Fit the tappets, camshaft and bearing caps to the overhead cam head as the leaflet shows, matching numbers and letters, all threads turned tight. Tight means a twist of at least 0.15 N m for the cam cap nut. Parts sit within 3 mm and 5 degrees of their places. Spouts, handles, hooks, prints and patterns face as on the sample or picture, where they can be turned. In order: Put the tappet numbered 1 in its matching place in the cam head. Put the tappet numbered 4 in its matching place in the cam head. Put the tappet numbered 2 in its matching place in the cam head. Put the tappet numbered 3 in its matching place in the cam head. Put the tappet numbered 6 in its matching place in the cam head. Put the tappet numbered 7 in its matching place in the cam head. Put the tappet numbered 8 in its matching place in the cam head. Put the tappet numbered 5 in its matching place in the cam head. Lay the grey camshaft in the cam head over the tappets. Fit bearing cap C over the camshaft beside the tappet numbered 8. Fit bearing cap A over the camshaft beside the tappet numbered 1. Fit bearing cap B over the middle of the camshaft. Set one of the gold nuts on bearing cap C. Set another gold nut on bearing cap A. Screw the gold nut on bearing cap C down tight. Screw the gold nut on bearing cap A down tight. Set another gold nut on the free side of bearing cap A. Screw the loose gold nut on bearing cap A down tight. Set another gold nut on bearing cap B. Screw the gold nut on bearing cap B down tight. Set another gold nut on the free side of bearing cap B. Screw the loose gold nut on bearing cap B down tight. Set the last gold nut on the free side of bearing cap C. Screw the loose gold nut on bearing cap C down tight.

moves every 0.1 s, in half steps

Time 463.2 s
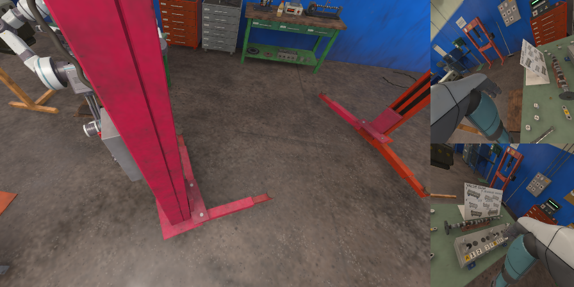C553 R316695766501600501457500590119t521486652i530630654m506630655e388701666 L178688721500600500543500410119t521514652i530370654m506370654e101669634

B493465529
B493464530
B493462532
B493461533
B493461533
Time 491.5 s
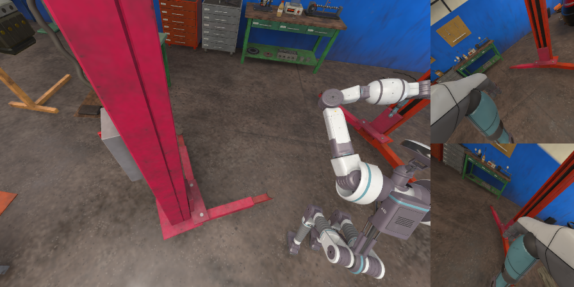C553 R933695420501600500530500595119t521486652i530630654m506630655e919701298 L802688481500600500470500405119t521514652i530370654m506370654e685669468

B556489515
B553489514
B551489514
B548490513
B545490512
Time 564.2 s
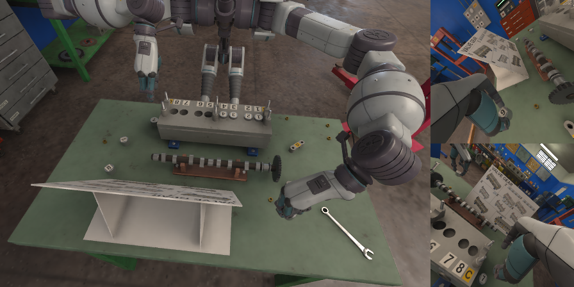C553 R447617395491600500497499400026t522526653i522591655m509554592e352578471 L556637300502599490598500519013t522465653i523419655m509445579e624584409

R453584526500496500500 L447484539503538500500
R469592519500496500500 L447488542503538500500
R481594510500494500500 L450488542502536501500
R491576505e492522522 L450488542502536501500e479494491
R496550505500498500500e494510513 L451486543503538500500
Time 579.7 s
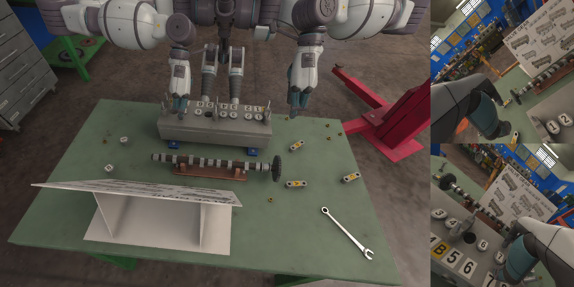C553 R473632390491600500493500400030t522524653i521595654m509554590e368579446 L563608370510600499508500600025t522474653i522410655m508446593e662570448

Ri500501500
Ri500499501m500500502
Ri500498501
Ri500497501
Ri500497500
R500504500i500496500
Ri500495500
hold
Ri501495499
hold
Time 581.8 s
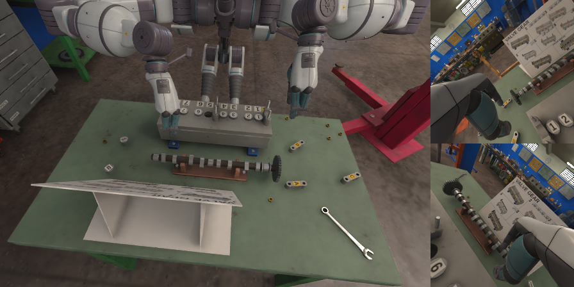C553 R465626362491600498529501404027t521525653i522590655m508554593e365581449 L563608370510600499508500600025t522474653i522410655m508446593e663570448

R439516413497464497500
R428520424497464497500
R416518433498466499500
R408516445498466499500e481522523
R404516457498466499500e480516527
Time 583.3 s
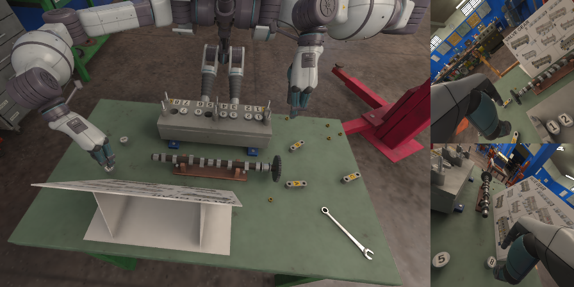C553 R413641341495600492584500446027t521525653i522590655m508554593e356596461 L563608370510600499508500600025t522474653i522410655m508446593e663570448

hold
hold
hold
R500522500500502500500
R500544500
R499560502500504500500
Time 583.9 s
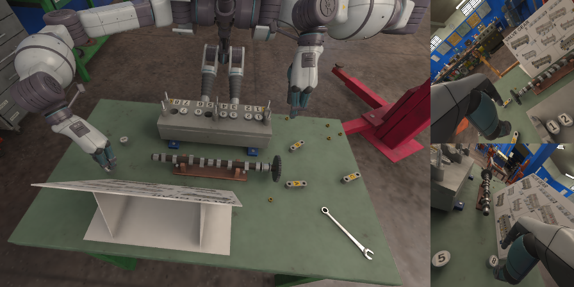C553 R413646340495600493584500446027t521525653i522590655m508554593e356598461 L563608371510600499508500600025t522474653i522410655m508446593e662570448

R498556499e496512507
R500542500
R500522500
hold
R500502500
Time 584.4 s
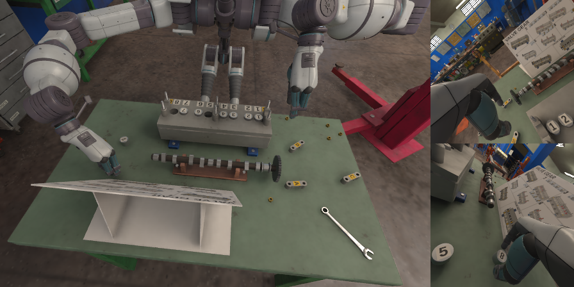C553 R413655340495600493583500444027t521525653i522590655m508554593e356600461 L563608370510600499508500600025t522474653i522410655m508446593e662570448

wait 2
Rt500503500i500497500
Rt500506500i501493500
Rt500509500i501490500
Rt500510500i500495500
Rt500502500i500495500
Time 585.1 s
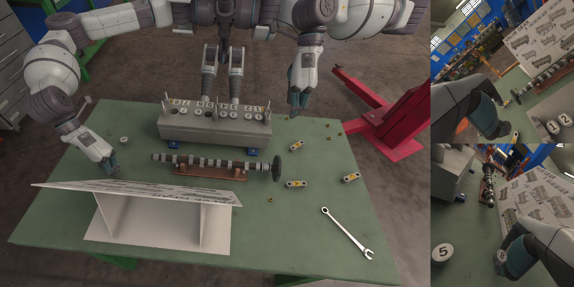C553 R413655340495600492583500444014t522534653i523583655m508554593e356600461 L563608370510600499508500600025t522474653i522410655m508446593e662570448

Rt500498500i500498499
Rt500502499i501493498m500500498
Rt501508498i502490497m500499496
Rt501511498i501490498
Rm500500496
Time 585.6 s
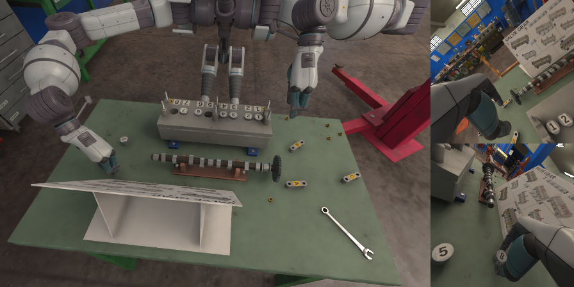C553 R413655340495600492583500444013t522533653i523579654m508553589e356600461 L563608370510600499508500600025t522474653i522410655m508446593e662570448

Ri501491498m500500496
Rt501510498i502490498m500500496
Rm500500496
hold
R500494500i501490497m500500496
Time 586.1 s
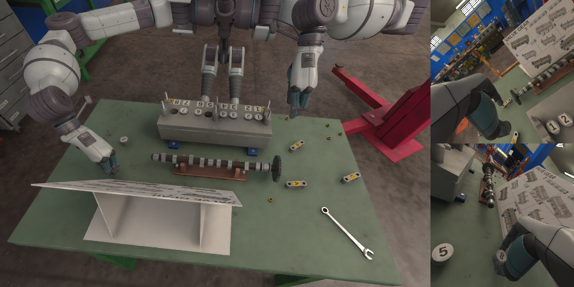C553 R413655340495600492583500444013t522533653i524579655m509554583e356600461 L563608370510600499508500600025t522474653i522410655m508446593e662570448

R500484500
R505466504498490499500m500501497
R510450510498474499500
R517444517500464500500
R523446522502462501500t501511498m500501498
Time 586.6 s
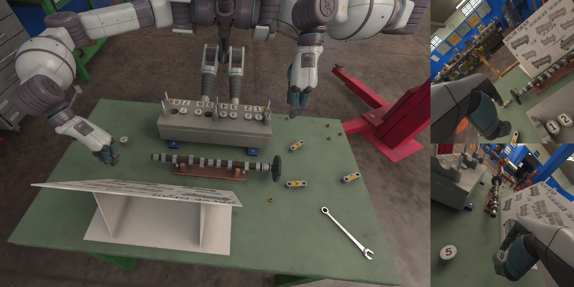C553 R416644343497600491592499461013t522533653i523579654m509555580e357599460 L563608370510600499508500600025t522474653i522410655m508446593e662570448

R530450527502462501500e509480486
R533454530500462500500
R533456532501462498500
R534458534503462500500
R534460534503462500500
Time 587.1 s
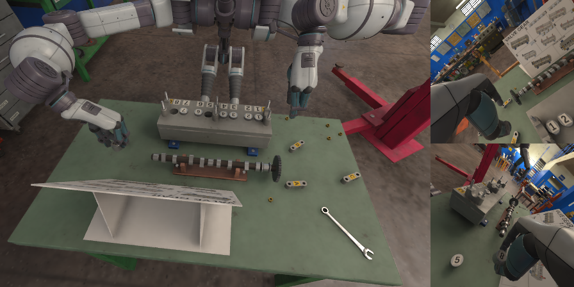C553 R425632351500599490600499495014t522533653i523580654m509556578e359596456 L563608370510600499508500600025t522474653i522410655m508446593e662570448

R537460533502462501500
R534460534502462501500
R536458535501462498500e515482479
R536460535501462498500
R536460535503462500500
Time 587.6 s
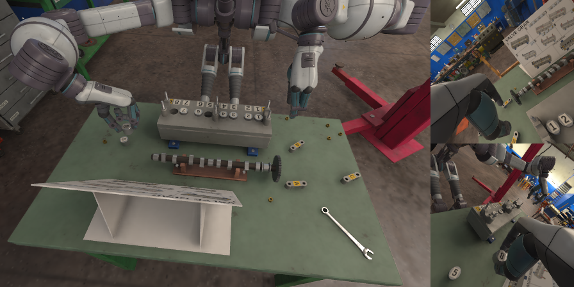C553 R434622361504599490595499530014t522533653i523580654m509556578e362592451 L563608370510600499508500600025t522474653i522410655m508446593e662570448

R539462535503462500500
R539462535502462501500
R538464536502462501500e520482475
R538464536502462501500e522482474
R539468538503462500500e522486477
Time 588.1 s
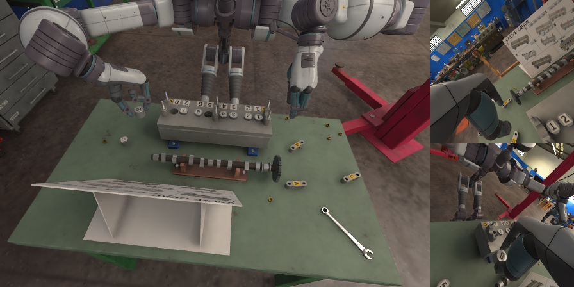C553 R444612370506599492579500561014t522533653i523580654m509556578e367589445 L563608371510600499508500600025t522474653i522410655m508446593e662570448

R542468537501462498500
R541472539500462500500
R542478540502462501500
R544480541503462500500
R545488543503462500500e522492477
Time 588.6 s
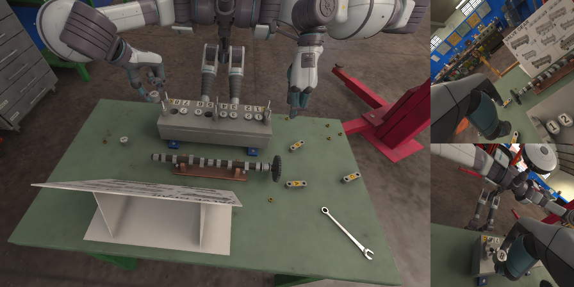C553 R455606381509599495553500585014t522533653i523580654m509556578e374587438 L563608370510600499508500600025t522474653i522410655m508446593e663569448

R544500541500462500500e522494477 Le502502501
R542512540500462500500e525502476
R536526535501462498500e523508478
R527548527503464500500e516506484
R518558515502464501500e512488489
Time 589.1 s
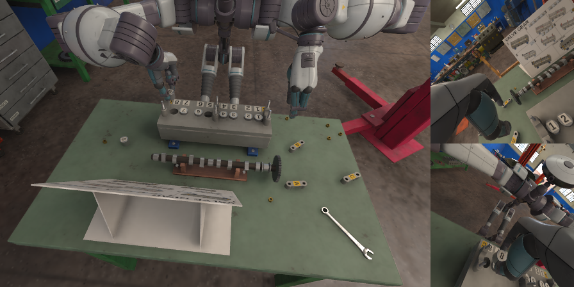C553 R465613390510599498521499598014t522533653i523580654m509556578e379587433 L563608371510600499508500600025t522474653i522410655m508446593e662569448

R512558507500462500500e512474492
R506554505500468500500e509472495
R503544505500478500500e506470499
R500530503500488500500e506476499
R500510500
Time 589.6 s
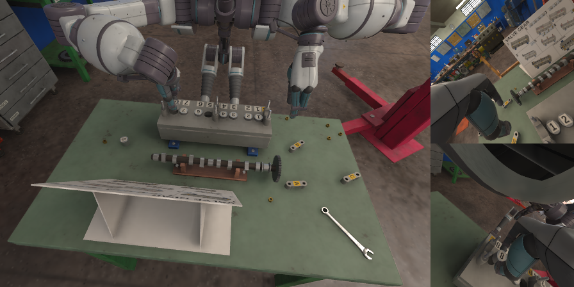C553 R466625391510599501499499600014t522533653i523580654m509556578e381580432 L563608370510600499508500600025t522474653i522410655m508446593e662569448

R500504500
hold
hold
hold
hold
R493512502499498502500
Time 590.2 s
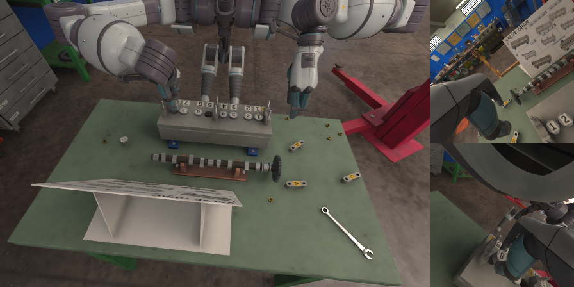C553 R466625391510599501499499600014t522533653i523580654m509556578e381580432 L563608370510600499508500600025t522474653i522410655m508446593e663569448

R487524503499496502500
R489522501
R494514501
R500510500
R502510501
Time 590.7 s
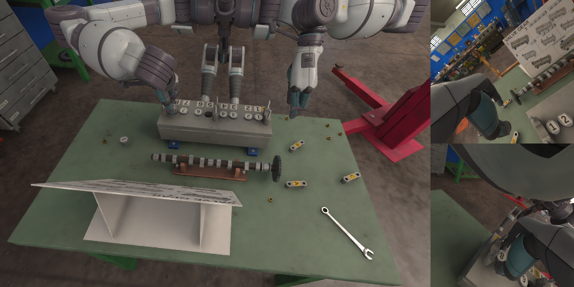C553 R464630392510600500498500600014t522533653i523580654m509556578e380583432 L563608370510600499508500600025t522474653i522410655m508446593e663569448

R502510501
R500510500
R498508499
hold
R500500500
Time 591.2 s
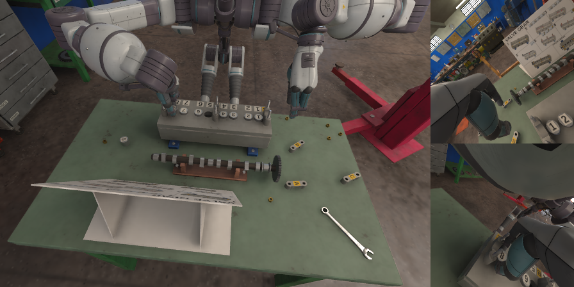C553 R464632392510600500498500600013t522534653i523580655m509556578e380584432 L563608370510600499508500600025t522474653i522410655m508446593e663569448

hold
Rt501508498i501492498
Rt500503499i500497499
Rt500499500i500501500
hold
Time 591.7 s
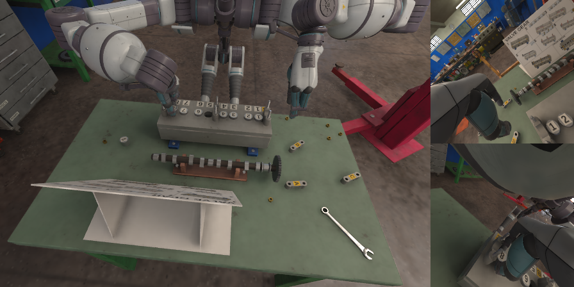C553 R464632392510600500498500600015t521533653i523581655m509556578e380584432 L563608370510600499508500600025t522474653i522410655m508446593e663569448

Rt500499500i500501500
Rt500499500
Rt500497500i499503500
Rt500494500i499508500m500499504
Ri499508500m500499507
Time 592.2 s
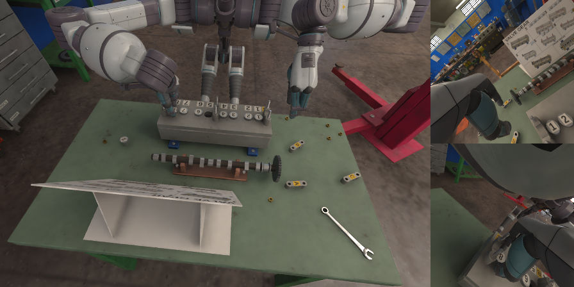C553 R464632392510600500498500600020t521529653i522585655m509555579e380584432 L563608370510600499508500600025t522474653i522410655m508446593e663569448

Rm500500507
Rm500500508
Rm500500507
Rm500500503
Rm500500503
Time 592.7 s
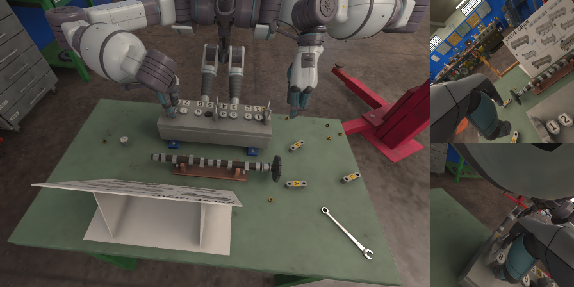C553 R464632392510600500498500600026t521526653i522591655m509554591e380584432 L563608370510600499508500600025t522474653i522410655m508446593e663569448

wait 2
R500498500m500500501
R500486500m500500501
R500466497500504500500e502478501
R496436492500512500500e496466507
R491414482500522500500e498460509
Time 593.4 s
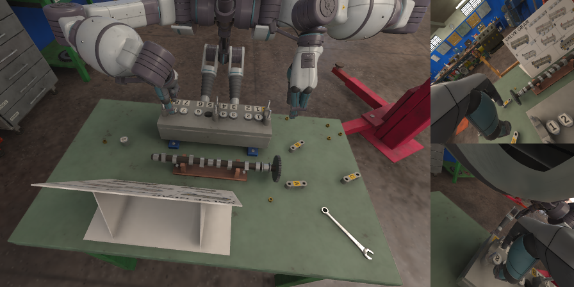C553 R464624391510600500501500600026t521526653i522591655m509554593e380580433 L563608370510600499508500600025t522474653i522410655m508446593e662570448

R479416459500528500500e503464505
R466434438500530500500e502472504
R449474427500530500500e499490502 Le498502499
R434500422500530500500e495504503
R421526435500530500500e484520510
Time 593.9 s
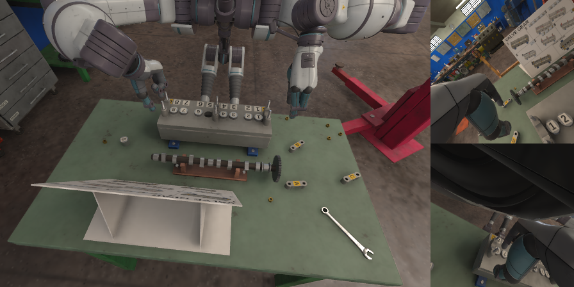C553 R453611376510600498528499596026t521526653i522591655m509554593e380575434 L563609371510600499508500600025t522474653i522410655m508446593e662570448

R413532449497528500500e471514523
R406546472497528500500e459520536
R405548489499530502500e450528547
R407556503499530502500e447532552
R413564511500530500500e446528559
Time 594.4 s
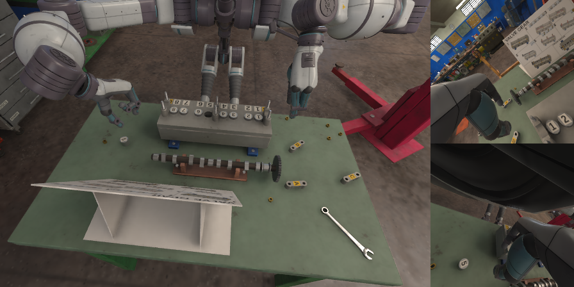C553 R430623369509599495553499585026t521526653i522591655m509554593e369581444 L563608371510600499508500600025t522474653i522410655m508446593e663570448

R428574518500528500500
R446580518499528502500
R469572513500520500500
R489550504500510500500
R500526500e495504509
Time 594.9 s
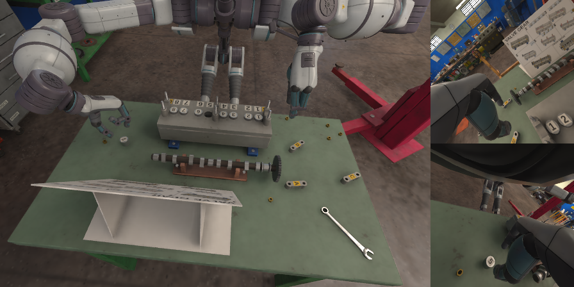C553 R417641372508600494569499572026t521526653i522591655m509554593e360590454 L562608371510600499508500600025t522474653i522410655m508446593e663570448

hold
hold
R500500500500500500500
R500500500
hold
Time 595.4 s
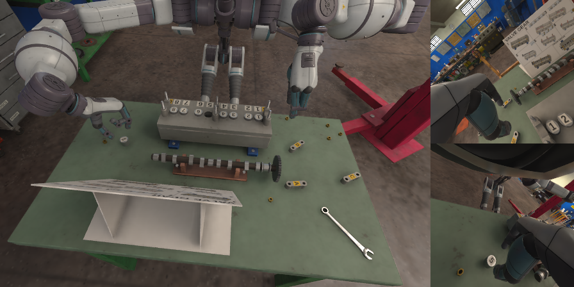C553 R417642372507600493569500572026t521526653i522591655m509554593e360589455 L563608370510600499508500600025t522474653i522410655m508446593e662569448

hold
hold
R499506502500508500500
R499514502500516500500
R497524503500524500500
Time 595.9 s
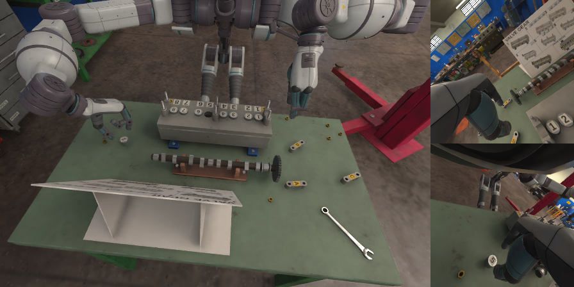C553 R417644372507600493575500567026t521526653i522591655m509554593e359590456 L563608370510600499508500600025t522474653i522410655m508446593e663569448

R499530502500530500500
R499532502500532500500
R500532500500530500500e483506530
R499532502498524499500
R500530500498516499500
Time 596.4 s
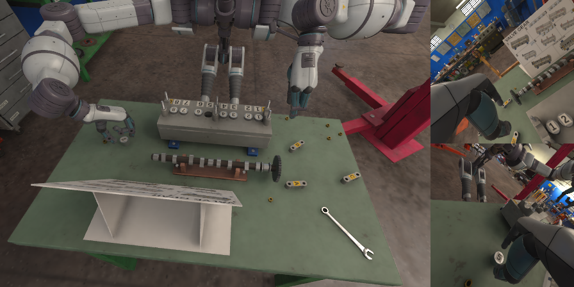C553 R417652372505600492589500545026t521526653i522591655m509554593e355593462 L563608370510600499508500600025t522474653i522410655m508446593e663569448

R500524500
R500516500
R500508500
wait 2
Rt500501500i500498500
Rt500505500i500495500
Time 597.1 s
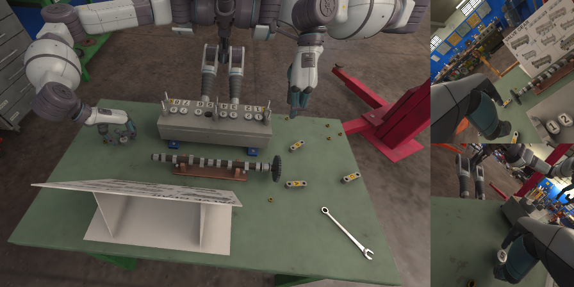C553 R417655372505600491590500544026t521526653i522591655m509554593e355594463 L563608370510600499508500600025t522474653i522410655m508446593e662569448

Rt500508500i501492500
Rt500510500i501490500
Rt500502500i500497500
Rt500498500
Rt500502499i500496499
Rt501508498i502491498m500500496
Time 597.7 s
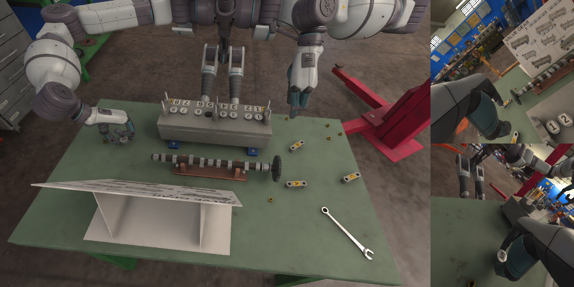C553 R417655372505600491590500544016t521532653i523583655m509554593e355594463 L563608370510600499508500600025t522474653i522410655m508446593e662569448

Rt501512498i502488497
Rm500500496
Rm500500496
Rm500500496
Rm500500496
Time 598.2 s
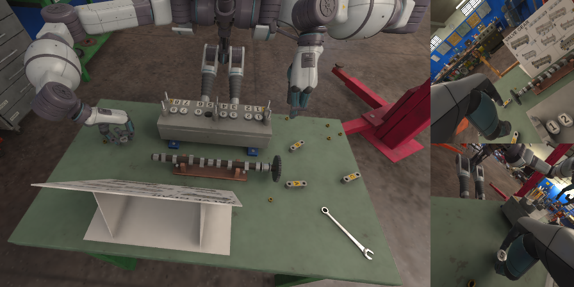C553 R417655372505600491590500544013t522534653i523581654m509555586e355594463 L563608370510600499508500600025t522474653i522410655m508446593e662569448

Rm500500496
R500498500
R500488500500502500500m500500496
R501474498500506500500
R509458495500518500500
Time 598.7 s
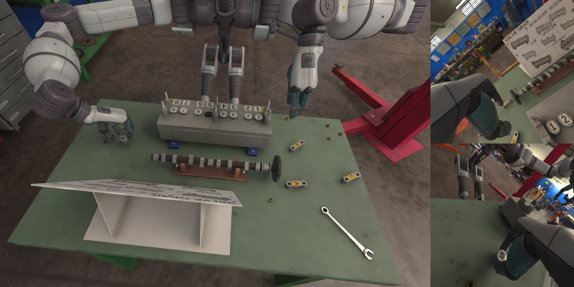C553 R417653372504600491591500542013t522534653i523581654m509555580e354594464 L563608370510600499508500600025t522474653i522410655m508446593e662569448

R519446490500530500500m500501498e495476509
R531446484500536500500
R539452478500536500500
R547462474500538500500
R553468474500538500500
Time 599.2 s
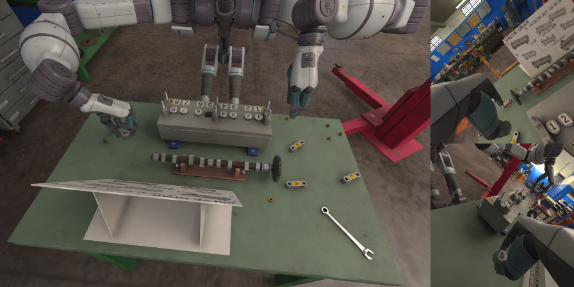C553 R426640367501600491599500512013t522534653i523581654m509556579e354588465 L563608370510600499508500600025t522474653i522410655m508446593e662569448

R556472476498538499500e504478495
R559474479498536499500
R561478480498536499500
R562482481498538499500
R563484487498538499500
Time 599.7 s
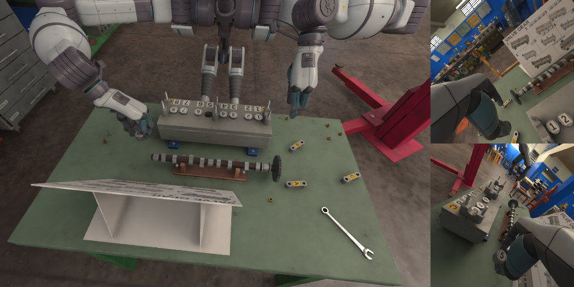C553 R441633361498600491597500477013t522534653i523581654m509556579e356583462 L563608370510600499508500600025t522474653i522410655m508446593e662570448

R565484491498538499500e511474486
R566484495498538499500e513466487
R567484501497536500500e513466487
R566490508499536502500e514468486
R564484511498538499500e520464483
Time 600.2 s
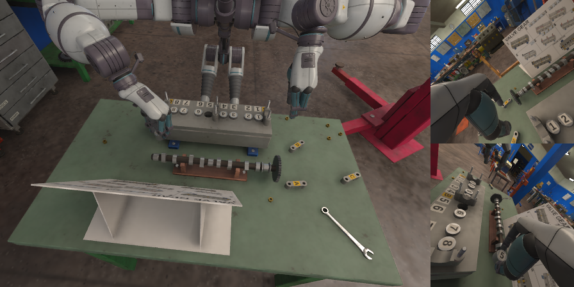C553 R459629360495600492584500445013t522534653i523581654m509556579e360575458 L563608370510600499508500600025t522474653i522410655m508446593e662569448

R563488518498538499500e517464486
R562486523500538500500e524460481
R560484528500538500500
R557486532500538500500
R554486535500536500500
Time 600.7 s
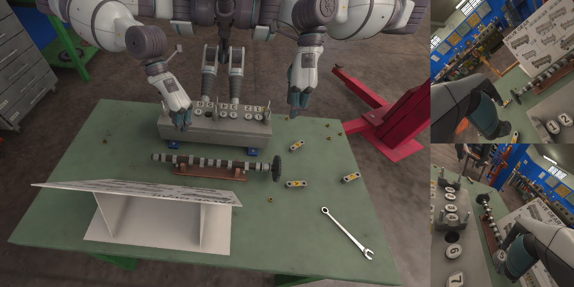C553 R475626367493600495559500419013t522534653i523581654m509556579e366565452 L563608370510600499508500600025t522474653i522410655m508446593e662570448

R552486538500536500500
R551486542500538500500
R548486545500538500500e535486464
R547486547500538500500e540486461
R543488549502538501500
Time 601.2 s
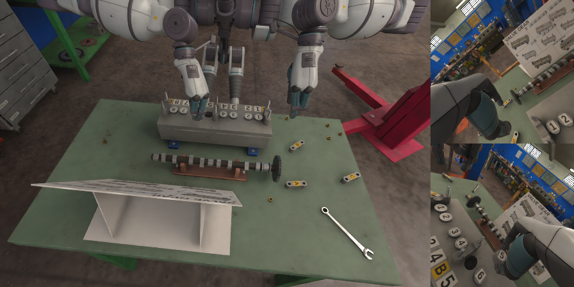C553 R488622378492600497528499404013t522534653i523581654m509556579e376559444 L563608370510600499508500600025t522474653i522410655m508446593e662569448

R540492549500538503500
R536500548500536503500
R526514534502526501500
R514522517502516501500
R505518507502508501500
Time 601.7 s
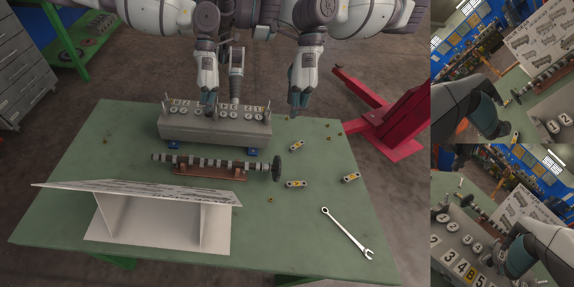C553 R496623388491600499501500400013t522534653i523581654m509556579e387553436 L563608371510600499508500600025t522474653i522410655m508446593e662569448

R500508503
hold
hold
hold
hold
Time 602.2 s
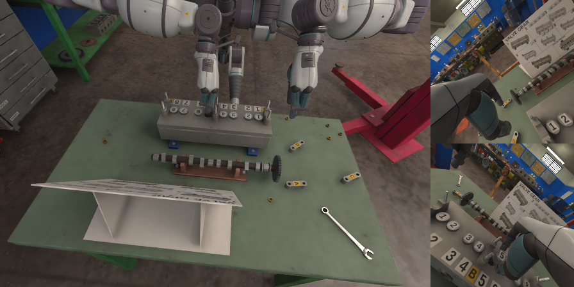C553 R496624389491600500500500400013t522534653i523581654m509556579e388553435 L563608370510600499508500600025t522474653i522410655m508446593e662569448

R504514498500498500500e500502497
R507528501501494498500e502510494
R506526502
R502514501t502510498
R500508500
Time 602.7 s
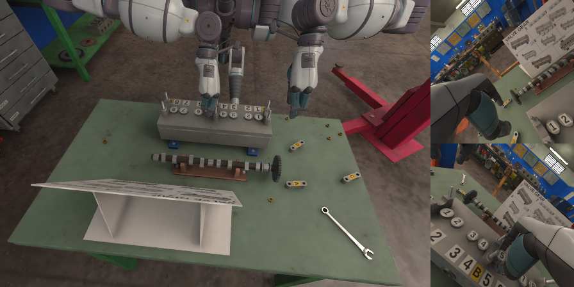C553 R497629389491600500503501400013t522534653i523581654m509556579e388555434 L563608370510600499508500600025t522474653i522410655m508446593e662569448

R500510500
R500512500
R500512500
hold
R500502500
hold
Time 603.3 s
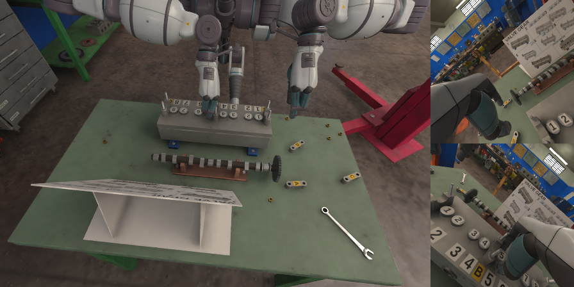C553 R497631389491600500503500400013t522534653i523580654m509556579e388557433 L563608370510600499508500600025t522474653i522410655m508446593e662569448

hold
R500502500500500500500t500505499i500495499
Rt500501500i500500501
Rt500499500i500501500
hold
Rt500499500i500501500
Ri500502500
